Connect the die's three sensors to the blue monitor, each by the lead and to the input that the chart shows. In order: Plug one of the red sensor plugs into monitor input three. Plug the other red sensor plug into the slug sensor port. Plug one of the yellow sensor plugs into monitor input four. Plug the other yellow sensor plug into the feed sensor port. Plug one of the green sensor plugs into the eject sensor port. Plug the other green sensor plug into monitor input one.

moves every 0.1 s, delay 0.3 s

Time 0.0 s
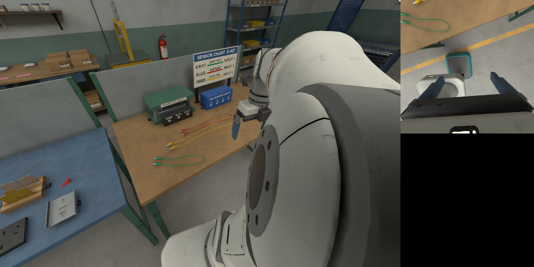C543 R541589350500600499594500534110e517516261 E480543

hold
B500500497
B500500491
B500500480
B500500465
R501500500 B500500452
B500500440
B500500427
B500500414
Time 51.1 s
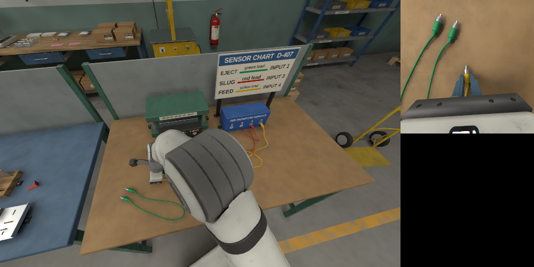C549 R444667324474596494480500598013e501544275 E561549

R504483517500520499500
R505488520500520500500
R505491523500520500500
R506494524500520500500
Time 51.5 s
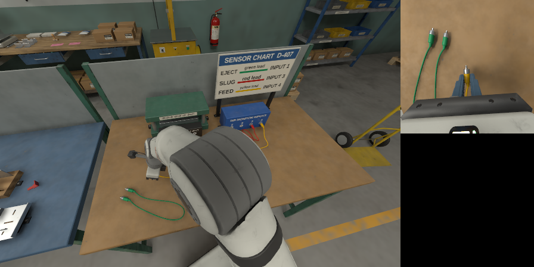C549 R445659328474597501504500600013e504540273 E561549

R506497524500520500500
R506499524500520500500
R506499524500520500500
R506498525500519500500
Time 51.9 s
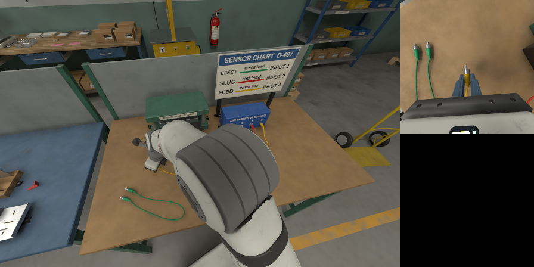C549 R447656337475597508531500595013e505540275 E561549

R507498524500519500500
R507498524500520499500
R506499524500520499500
R506499524500520500500
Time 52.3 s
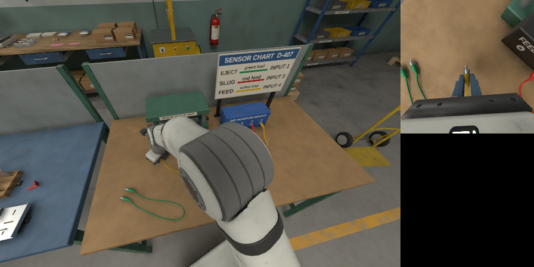C549 R449655347478597514556500583013e505543278 E561549

R507500524500520500500
R507501523500520500500
R506502523500520500500
R506505522500520500500
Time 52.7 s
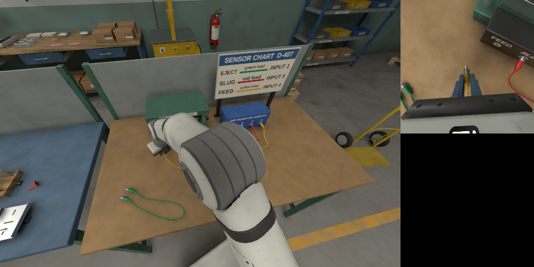C549 R452655357484597519577500564013e505547281 E561549

R505509521500519500500
R504513518500518500500
R503514516500516500500
R502510511500511500500
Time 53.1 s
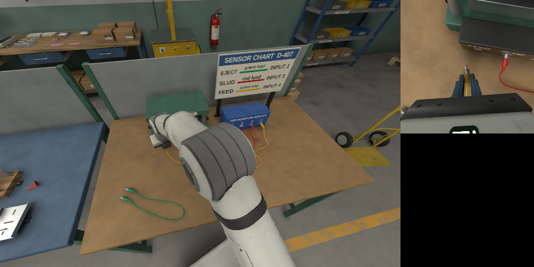C549 R454656366490597523592500540013e503552286 E561549

hold
R500500502
hold
hold
